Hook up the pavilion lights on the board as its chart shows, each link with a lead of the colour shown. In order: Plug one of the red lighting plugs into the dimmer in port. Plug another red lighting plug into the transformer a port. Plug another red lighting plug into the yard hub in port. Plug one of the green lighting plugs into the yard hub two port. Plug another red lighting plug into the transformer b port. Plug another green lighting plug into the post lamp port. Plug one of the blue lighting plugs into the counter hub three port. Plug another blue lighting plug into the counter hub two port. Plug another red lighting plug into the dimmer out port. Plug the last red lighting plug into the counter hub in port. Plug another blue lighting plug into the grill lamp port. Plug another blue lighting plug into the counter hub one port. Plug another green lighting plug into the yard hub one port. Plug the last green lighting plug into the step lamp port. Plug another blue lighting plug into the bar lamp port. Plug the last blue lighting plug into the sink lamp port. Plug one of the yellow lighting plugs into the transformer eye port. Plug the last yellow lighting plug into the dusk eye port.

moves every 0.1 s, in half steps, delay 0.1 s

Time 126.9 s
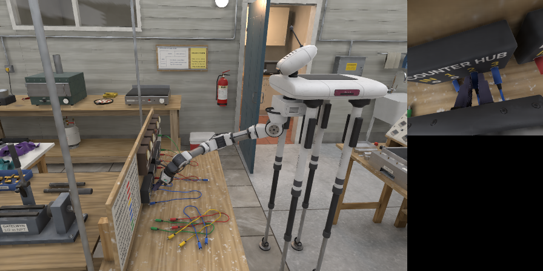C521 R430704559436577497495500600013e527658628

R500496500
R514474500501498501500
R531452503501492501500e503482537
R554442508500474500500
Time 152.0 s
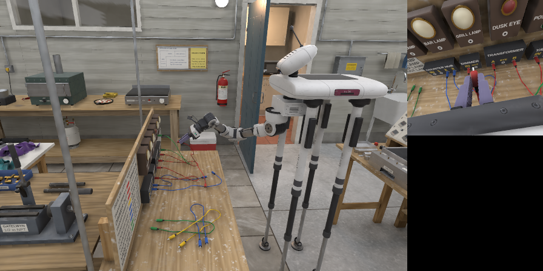C521 R461657607423563490488500599013e556666670

R443602483500504489500
R442600485500506489500
R442600485501506487500
R442600485501504487500
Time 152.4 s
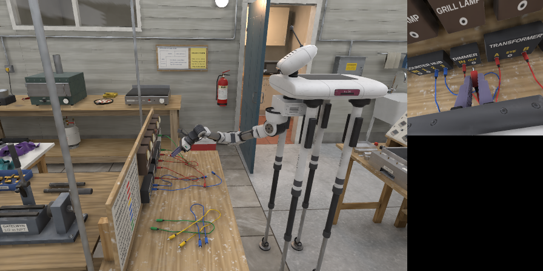C521 R449678603428569493491500600013e552671663

R445600485500504489500
R446594486500504492500
R456576487500504492500
R467556490500504494500
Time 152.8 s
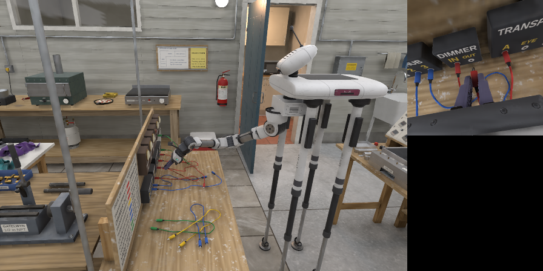C521 R438699600434575496493500600013e547673654

R482528496500502497500
hold
R500498500
hold
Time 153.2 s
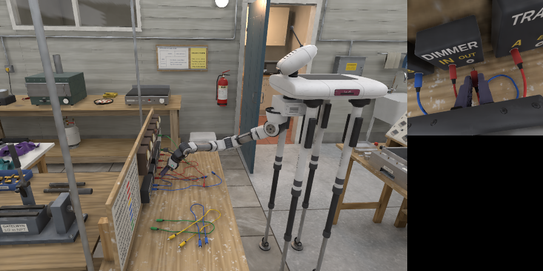C521 R435704599436577497495500600013e545673652

hold
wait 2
R499498499
hold
hold
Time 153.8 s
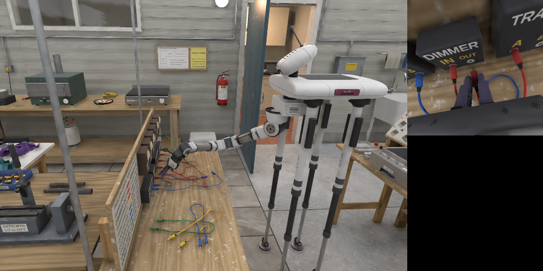C521 R435704599436577497495500600013e545673652

hold
R492500497
R483502494
R479502493
R480500497
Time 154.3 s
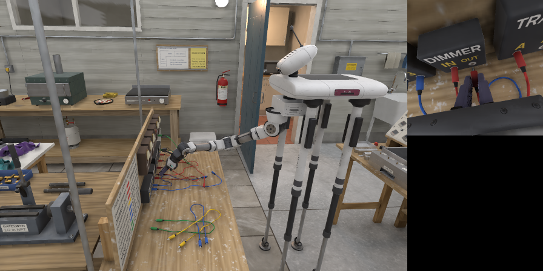C521 R432704598436577497495500600013e543672650

R480498497
R480500500
hold
hold
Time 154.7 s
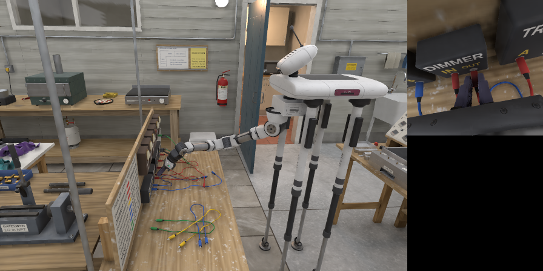C521 R430704598437578497495500600013e541670649

R490500499
hold
R489500497
R480500497
R475502497
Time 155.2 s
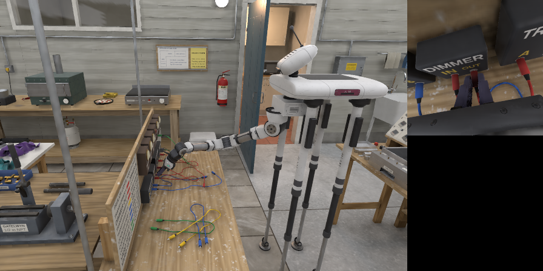C521 R429704598437578497495500600013e541670648

R477502497
hold
R480502497
R483502497
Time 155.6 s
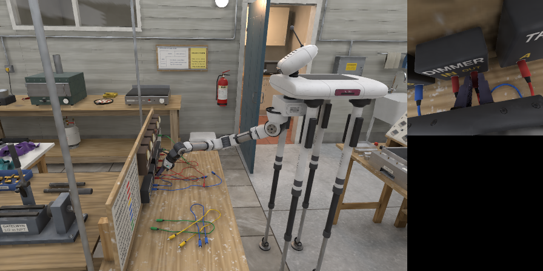C521 R429704598438578497495500600013e540669648

R492500497
R500498497
R503496497
hold
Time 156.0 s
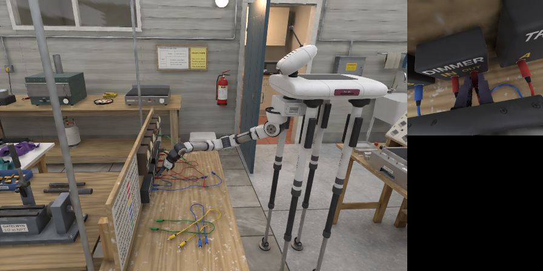C521 R429704598436577497495500600013e541670649

hold
R499498499499500501519
R496500499
hold
R499496499
